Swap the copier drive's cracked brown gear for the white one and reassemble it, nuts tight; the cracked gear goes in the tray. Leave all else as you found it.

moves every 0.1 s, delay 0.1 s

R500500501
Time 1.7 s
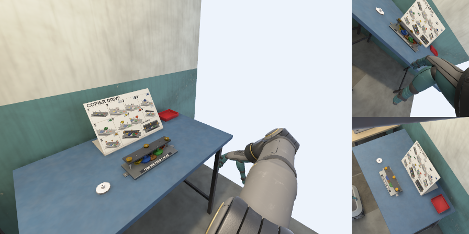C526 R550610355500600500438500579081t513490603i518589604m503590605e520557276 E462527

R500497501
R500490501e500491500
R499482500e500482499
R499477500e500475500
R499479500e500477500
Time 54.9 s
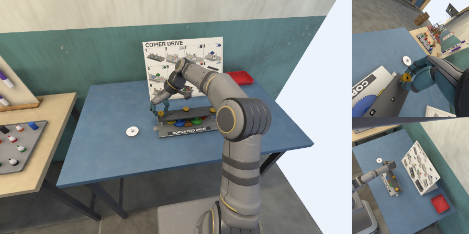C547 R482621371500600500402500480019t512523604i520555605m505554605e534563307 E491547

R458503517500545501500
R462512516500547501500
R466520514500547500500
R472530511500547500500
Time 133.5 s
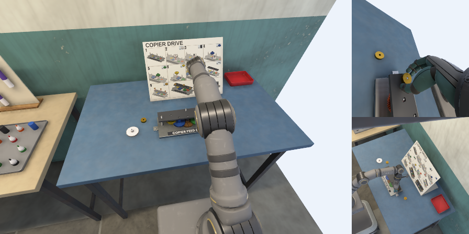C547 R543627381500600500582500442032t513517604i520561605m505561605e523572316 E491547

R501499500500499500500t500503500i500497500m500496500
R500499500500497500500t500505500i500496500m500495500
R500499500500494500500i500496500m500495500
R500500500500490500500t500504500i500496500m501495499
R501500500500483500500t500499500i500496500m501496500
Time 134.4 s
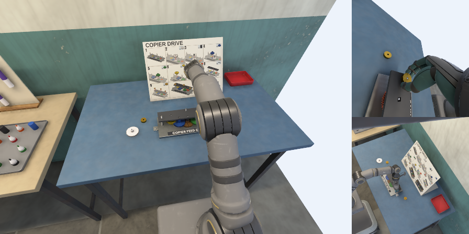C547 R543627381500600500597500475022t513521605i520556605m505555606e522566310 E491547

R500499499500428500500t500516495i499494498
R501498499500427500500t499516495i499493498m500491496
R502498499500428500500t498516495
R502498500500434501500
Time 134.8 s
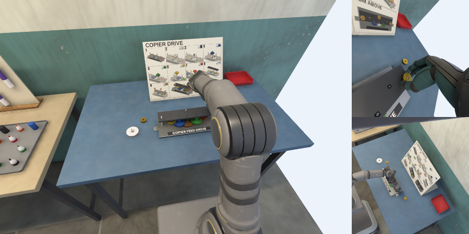C547 R542627381500600499585501553020t515523604i520555605m505555605e527555293 E491547

R502498501501441501500
R502497501501446501500
R502497502501450500500
R502497502501451500500e517501499
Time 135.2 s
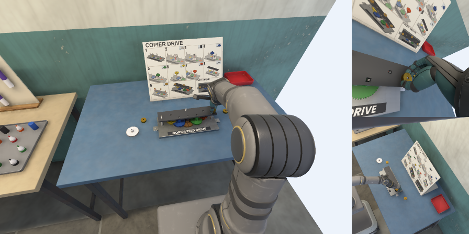C547 R542627381500600499539501592020t515523604i520555605m505555605e533551283 E491547

R502498502501450500500t497515495
R502498501501444501500e528506513
R501498501501437502500
R501498500501431502500
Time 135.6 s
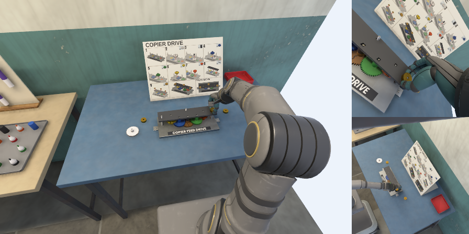C547 R543627381502600499474502597020t515523604i520555605m505555605e539552284 E491547

R502498500501428503500
R502498500500427502500
R502499500500426502500
R501499501500426501500
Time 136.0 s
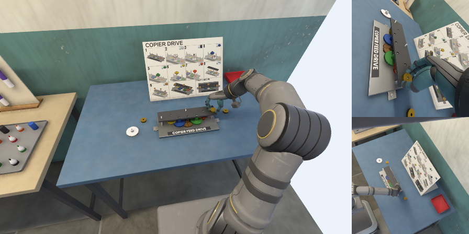C547 R542627381501600500412501548020t514523604i520555605m505556605e550558295 E491547

R501499500500430501500
R501499500499450501500t497516495i500494498
hold
hold
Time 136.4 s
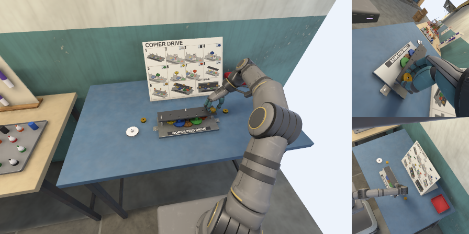C547 R542627380500600501402500479020t513523604i520555605m505556605e557572311 E491547

hold
Rt498513496i499496499m500491497
Rt498510497i499498499m500492497
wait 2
R500498501500499500500
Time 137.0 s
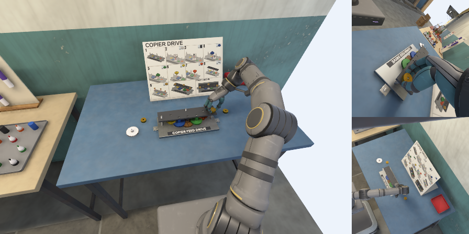C547 R543627380500600500403500475020t512523604i520555604m505556605e557575313 E491547

hold
R499498501
Rt499512497i499496500m499491497
Rt499514496i499495499m499490496
Rt499516495i499494499m499489496
hold
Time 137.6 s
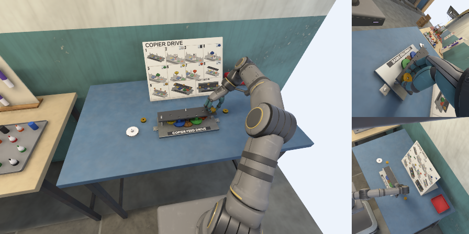C547 R542627381500600500403500474020t512523604i520555605m505556605e556575314 E491547

R500500500t500517495i499493499m500488496
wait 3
R500499501500503500500t500511497i499496499m500493497
R500498501500508500500t500502500i500499500m500499500
R500498501500517500500t500499500i500501500m500501500
R500498500500528500500t500499500i500502500m500501500
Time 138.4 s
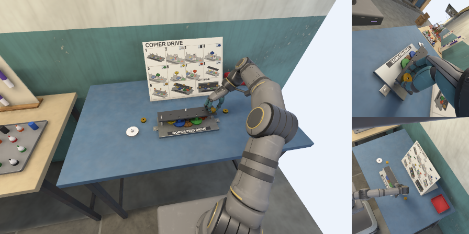C547 R542627381500600500402500479021t512522604i520555605m505557606e556574313 E491547

R501499500500545500500t500499500i500502500m500502500
R501499499500559500500t500498500i500502500m500502500
R500499499500569500500t500495500i500505500m500505500
R499498500500572500500
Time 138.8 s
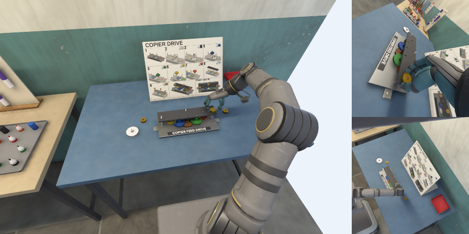C547 R542627381500600500404500529026t512520605i521558606m505559606e555565303 E491547

R499498501500573500500t501498500m500502499
R499499502500572500500
R500499502500565499500
R501499502500558499500
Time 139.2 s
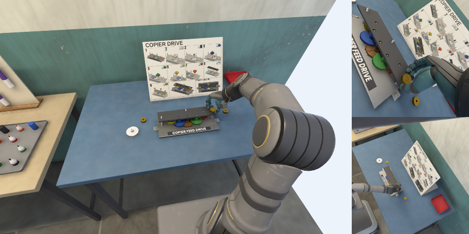C547 R542626381500600499457501590032t513517605i521562606m505562605e544554288 E491547

R501499502501551500500
R500499502501549500500i499500500e480497493
R500499501501547500500
R499499501500548500500
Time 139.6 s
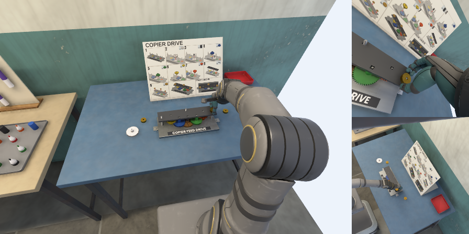C547 R542626381500600499515501599032t513517605i520562606m505562605e536551282 E491547

R501500500500555499500
R501501500500564499500
R501500500501571498500
R500500501501574498500
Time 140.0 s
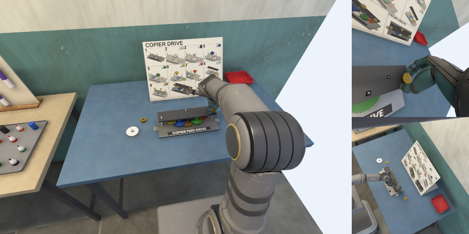C547 R542626381499600499570502571032t513517605i520562606m505562605e532552286 E491547

R500500501500574499500
R500501501500574499500
R501502500499574500500
R501502499499571500500
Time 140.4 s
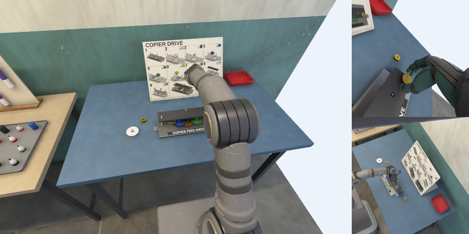C547 R542626381500600500600500495032t513517605i520562606m505562605e525559301 E491547

R500501499499552500500
hold
hold
R501499499500502500500
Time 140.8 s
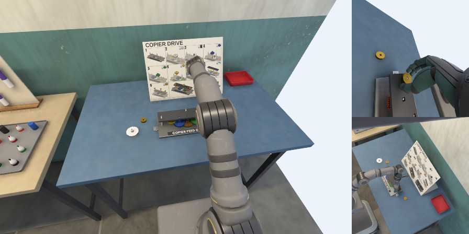C547 R542627381500600500582500443032t513517605i520562606m505562605e523572315 E491547

R501500500
hold
Rt500505500i500494500m500495500
R501500500500498500500
R501501500500496500500t500505500i500494500m500495500
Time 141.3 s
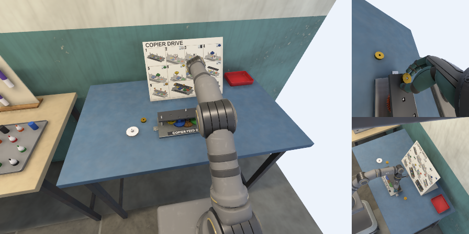C547 R542627381500600500582500442028t513519605i520559606m505559605e524572316 E491547

R501500500500493500500t500505500i500495500m500495500
R500500500500488500500t500503499i500498499m500499499
R500500500500480500500t501511497i500495498m500496498
R500500500500468500500t501518494i499492497m500494497
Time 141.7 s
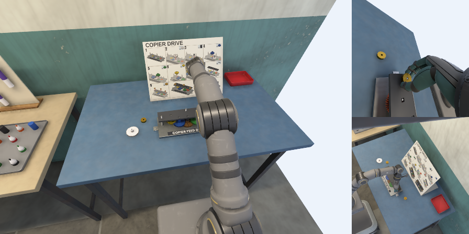C547 R543627381500600500587500450022t513521605i520556605m505556605e523571314 E491547

R500499499500452500500t501518494i499491497m500492497
R500499499500439500500
R500499498500430500500t500517495
R501498499500427500500
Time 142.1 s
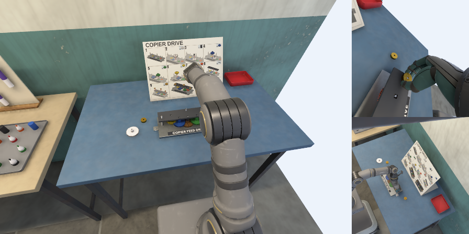C547 R542627381500600500600500501019t515523604i520555605m505555604e524562304 E491547

R502498499500426500500t499517495
R502498500501429500500
R502498500501436500500
R502498501501443500500
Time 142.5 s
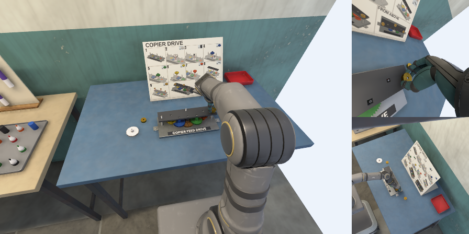C547 R542627381500600499567501574019t515523604i520555605m505556604e530553288 E491547

R502498502500448500500
R502498502501451500500
R502498502501452500500e516501501
R502498502501450500500
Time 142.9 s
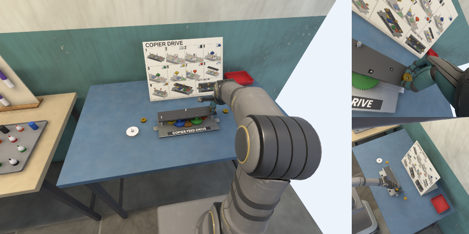C547 R542627381500600499514501599019t514524604i520555605m505556605e534551282 E491547

R502498501501443501500e529507515
R501498501501435501500
R502498500501430502500
R501498500501427502500
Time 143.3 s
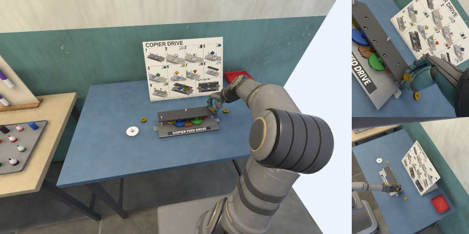C547 R542627381502600499451502587019t514524604i520555605m505556605e542553286 E491547

R502499500500426502500
R501499501500426502500t498517494m500492497
R501499501500426501500
R500499500500435501500
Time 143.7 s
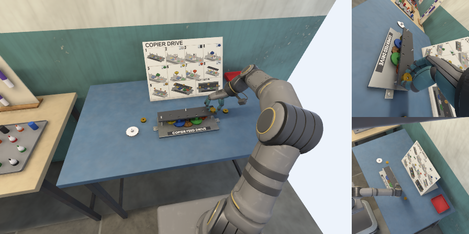C547 R542627381501600500403501522019t514524604i520555605m505556605e554562300 E491547

R500499500500457501500
hold
R500499500
R500499500500498500500
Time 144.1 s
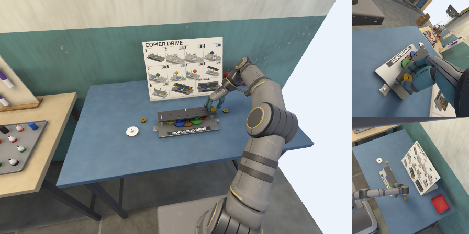C547 R543627380500600500403500475019t513524604i520555605m505556605e556574313 E491547

hold
hold
R500499500500503500500t499514496i499493499m500493498
R500499500500507500500t500506498i499497499m500497499
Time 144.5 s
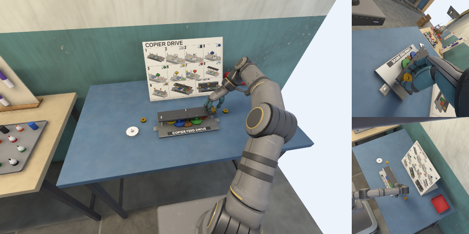C547 R543627381500600500403500474019t513524604i520555605m505556605e556575313 E491547

R500499500500517500500t500499500i500501500m500501500
R500499500500528500500t500499500
R501499500500545500500t500499500i500502500m500502500
R501499500500559500500t500498500i500502500m500502500
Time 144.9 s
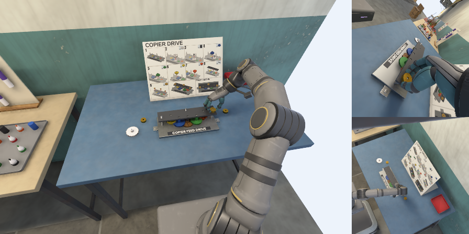C547 R542627381500600500400500495023t513521604i521556605m505558605e557571310 E491547

R501498500500569500500t501497500i500504500m500504500
R499498500500572500500m500502500
R499498501500573500500t500498500i500502500
R499499502500572500500
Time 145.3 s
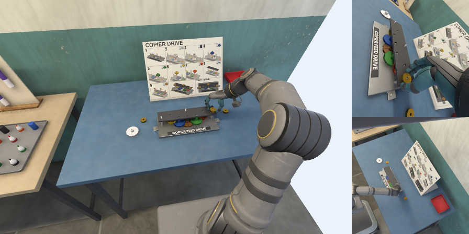C547 R542626381501600500424501565029t513519604i521560605m505561605e551558295 E491547

R500499502500565500500i499501500m500501500
R501499502501558500500t500499500
R500499502501551500500
R500499501501549500500e480497493
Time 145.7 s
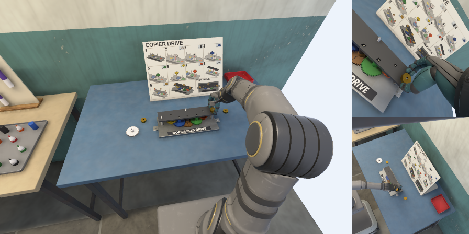C547 R543626381500600499487501599031t513518604i520561605m505562605e539552284 E491547

R499499501501548500500
R500499500501549500500
R501500500500555500500
R502500500500563499500
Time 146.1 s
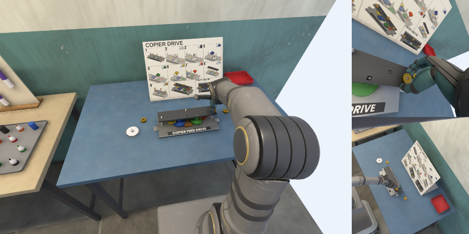C547 R542626381499600499540501591032t513517604i520561605m506562605e534551282 E491547

R501500501500570499500
R500500501501574498500
R500501501500575499500
R500501500500574499500
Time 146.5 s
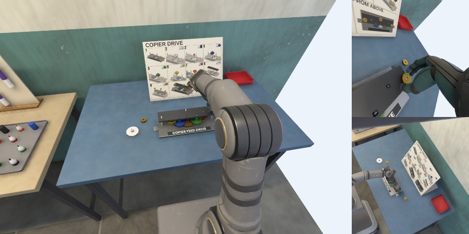C547 R542626381499600500593501537032t513517604i520561605m505562605e529554292 E491547

R500501500499574500500
R500501499499570500500
R500501499499552500500
hold
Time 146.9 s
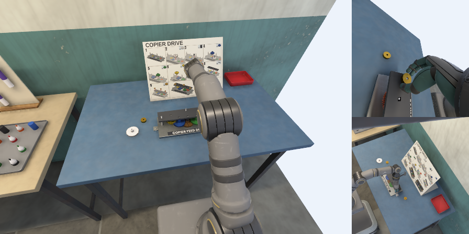C547 R543626381500600500590501456032t513517604i520561605m505562605e523567310 E491547

hold
R501499500500502500500
hold
hold
hold
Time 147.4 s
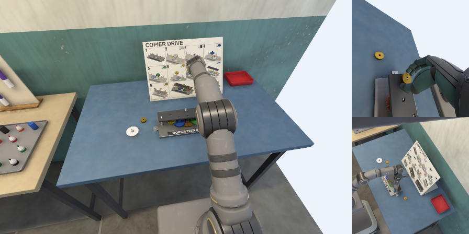C547 R543626381500600500582500442032t513517604i520561605m505562605e524572316 E491547

hold
hold
R501501500
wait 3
R500499499500499500500t500502500i500499500m500498500
R500499499500498500500t500505500i500496500m500495500
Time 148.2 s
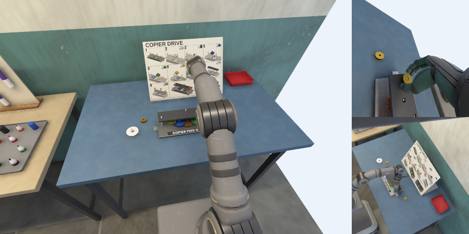C547 R543627381500600500582500443032t513517604i520561605m505562605e524572316 E491547

R500499499500495500500
R500499500500490500500i500496500m500495500
R500499500500483500500t499498500i500496500m500495500
R500499500500474500500i500496500
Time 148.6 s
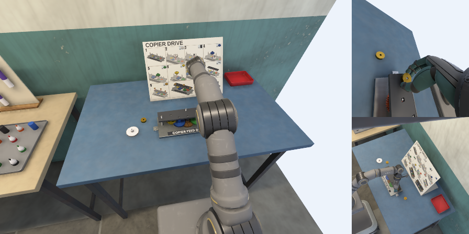C547 R543627380500600500584500447024t513520604i520557605m505557605e523571314 E491547

R500500500500460500500t500505499i500499500m500499499
R500500500500447500500t501513498i499497499m500496498
R499499500500437500500t501519495i499493498m499493497
R500499499500433500500t500512497i499495498m500495498
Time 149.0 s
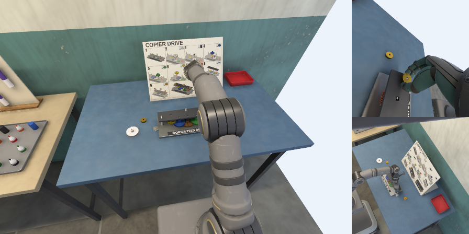C547 R543627381500600500599500483022t513521604i520556605m505555605e524563306 E491547

R501499499500432500500t500511497i499494498m500494498
R502498500500432500500t500513497i499492498
R501498501501435500500t500515495m500493497
R501498501500438501500t500516495i499491497
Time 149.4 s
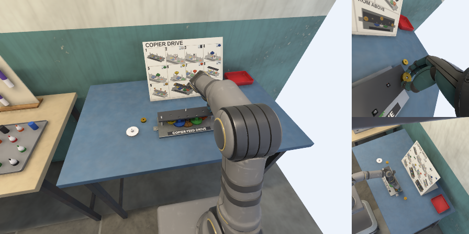C547 R543627380500600499583500556020t513523604i519556605m505554605e529554290 E491547

R501498502501443501500t500517495i499489497m500491497
R501498502501447500500
R501498502501451500500
R500498502500451500500t500512497i499491498m499492498e518502504
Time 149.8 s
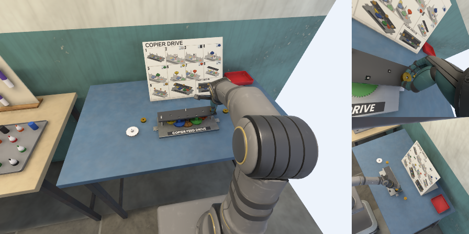C547 R543627381500600499529501596019t513523604i520556605m506554605e534551282 E491547

R500498501500448500500
R500498501501444501500t501515496i499491497m499492497
R500499500501439501500t501517495i499490497m500492496
R500499499501435501500i498489497m500491496
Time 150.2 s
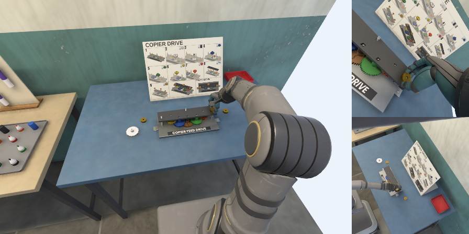C547 R543626381501600499473502596019t513523604i520556605m505554605e540552285 E491547

R501499499501432501500t501518494
R501500499500431501500i498490497
R500501499500431501500
R500501499500440500500
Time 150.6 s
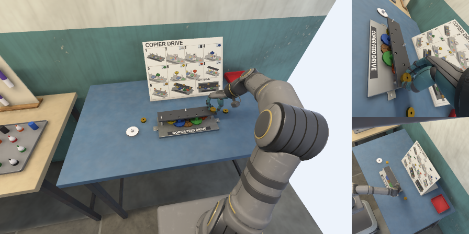C547 R543626381500600500415500552019t511523604i520555605m505554605e550559296 E491547

R500501499500460500500
Rt503517495
Rt503516496m500492497
Rt503513497i499492498m500493498
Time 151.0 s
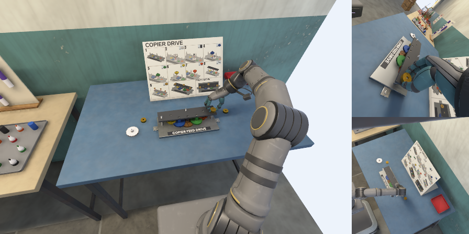C547 R542626381500600500400500500019t511523604i520555605m505554605e555568307 E491547

Rt504515496i499491497m500493497
R501499499t504518494i499490497m500491496
R501491499499505500500
R503481499499511500500
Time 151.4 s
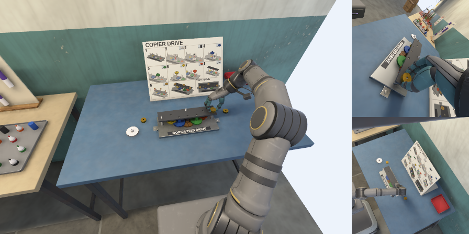C547 R542626381500600500400500499019t512523604i520555605m505554605e555569308 E491547

R511477499500522500500
R522480500500533500500
R530489501500542500500t502513497i498492498m500494498
R532496501500545500500t502512497m500495498
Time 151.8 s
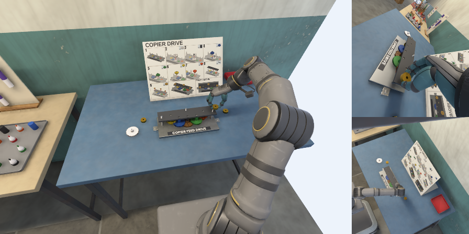C547 R545621381500600500402500519019t513523604i520555605m505553605e554565303 E491547

R531502501500546500500
R530505501500546500500
R528509501500546500500t501514496i499492497
R526513501500545500500t501516496i499491497m500494498
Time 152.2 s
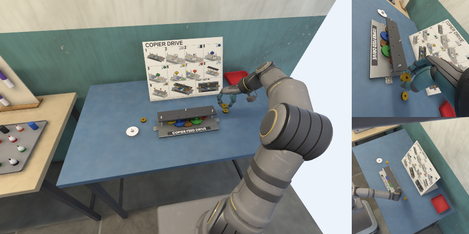C547 R555620381500600500424500565020t513522604i520555606m505553605e552558294 E491547

R522518501500545499500t501518494i499490496m499493497
R518522501500545499500m499492497
R514526500500545499500
R511530500500545499500
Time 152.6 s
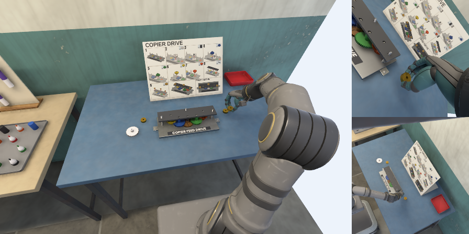C547 R563625381500600499460500592019t513523604i520555605m505553605e547555289 E491547

R508534500500542500500
R505536501501538500500
R502531501501527500500
R500523501
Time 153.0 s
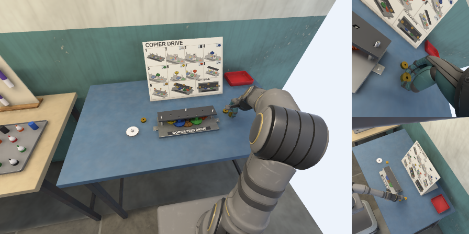C547 R567637381500600499515501599019t513523604i520555605m505553605e543554289 E491547

R499513501
R500506500t501513496i499492498m501495498
Rt501512497
hold
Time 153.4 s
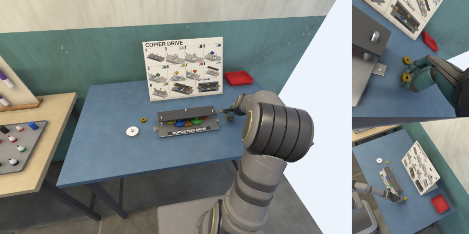C547 R567643381500600500528500596019t513523604i520555605m505553605e541555292 E491547

hold
R500500501500502500500t501511498i498494499m500496499
R500500501500504500500t500505499i499497499m500498499
Rt500500499i500501500m500501500
